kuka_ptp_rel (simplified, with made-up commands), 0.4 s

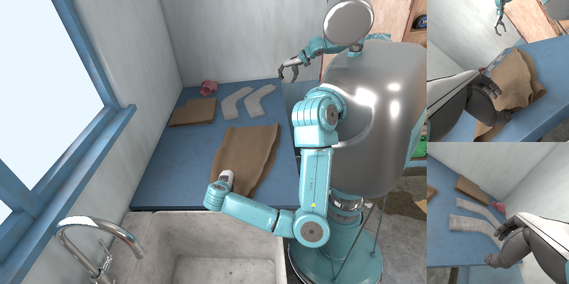R joints 42 73 -37 134 44 -69 52, 461 -293 1023, 18 2 -98, 98 9 18, 45, tips 15 17 124, 21 77 125, 4 77 125. L joints -18 28 38 112 92 -84 -69, 314 362 882, 21 -28 -94, -55 76 -35, 45, tips 15 -17 124, 21 -77 126, 4 -77 125. Torso joints 326. Base. Camera -192 803 1634, 62 -50 -61, -71 -68 -17

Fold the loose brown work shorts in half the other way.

R: PTP_REL {A1 -0.03, A2 0.04, A3 0.01, A4 -0.02, A5 0.01, A6 0.06, A7 0.00}
L: PTP_REL {A1 -2.83, A2 2.34, A3 3.02, A4 7.24, A5 -3.32, A6 -0.34, A7 9.27}
L: GRIP(45.2)
